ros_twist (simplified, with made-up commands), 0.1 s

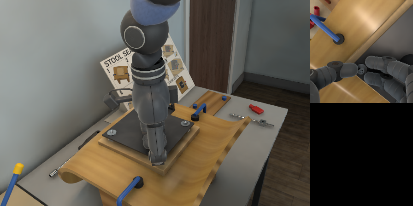R 500 -517 231, -1 0 -100, -20 -98 1, 11, tips 0 -17 158, 15 16 160, -15 16 160. Base. Camera 601 -107 625, -21 -81 -54, -95 29 -7

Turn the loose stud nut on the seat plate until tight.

twist: {linear: {x: -0.004, y: 0.014, z: 0.000}, angular: {x: 0.02, y: 0.02, z: 0.47}}
gripper: {position: 0.011}
thumb: {thumb_x: 0.000, thumb_y: 0.000, thumb_z: 0.000}
index: {index_x: 0.000, index_y: 0.000, index_z: 0.000}
middle: {middle_x: 0.000, middle_y: 0.000, middle_z: 0.000}
cmd_vel: {linear: {x: 0.000, y: 0.000}, angular: {z: 0.00}}
